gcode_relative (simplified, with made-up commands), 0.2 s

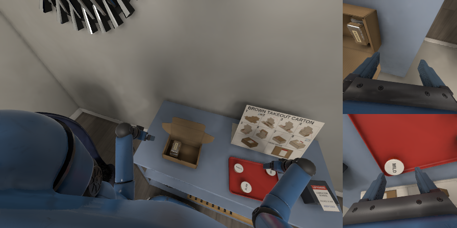R 526 -456 874, 25 2 -97, -3 100 1, 71. L 423 313 962, 42 -13 -90, 3 99 -13, 94. Base. Head 20 52. Camera 101 25 1701, 58 21 -79, 34 -94 0

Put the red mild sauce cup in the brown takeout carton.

T1 G91 G1 X1.5 Y-9.4 Z-1.6
